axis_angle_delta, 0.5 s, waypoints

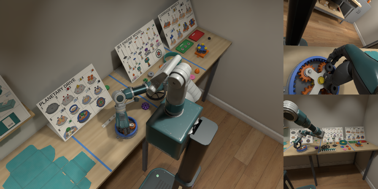R 342 -29 60, 0 0 -100, -72 69 0, 30, tips 15 24 125, 24 69 125, 6 70 125, -10 40 66, -21 39 60. Base. Camera -150 525 1351, 34 -51 -79, -83 -56 0

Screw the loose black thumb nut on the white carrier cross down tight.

position: 0.2 0.1 0.0; rotation: -0.01 -0.01 1.00 22.6; gripper: 0.4; thumb: 0.1 1.6 -0.4; index: -0.1 -0.9 -0.2; middle: 0.0 -0.9 -0.2; ring: 0.0 0.1 -0.2; little: 0.0 0.0 -0.2
base: 0.0 0.0 0.0
